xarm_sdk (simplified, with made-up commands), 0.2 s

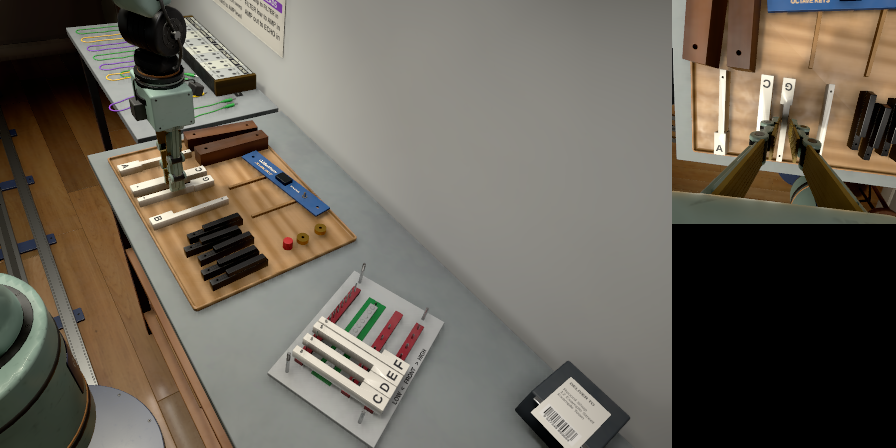R 477 192 56, -1 0 -100, -11 -99 0, 20. Base. Camera 142 -604 732, 55 48 -69, 74 -66 13
arm.set_servo_cartesian([476.9, 191.8, 56.4, 179.9, 0.4, -6.2])
arm.set_gripper_position(98)
base.move(0.0, 0.0, 0.0)

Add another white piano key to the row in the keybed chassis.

arm.set_servo_cartesian([476.9, 191.8, 45.4, 180.1, -0.2, -5.7])
base.move(0.0, 0.1, 0.0)
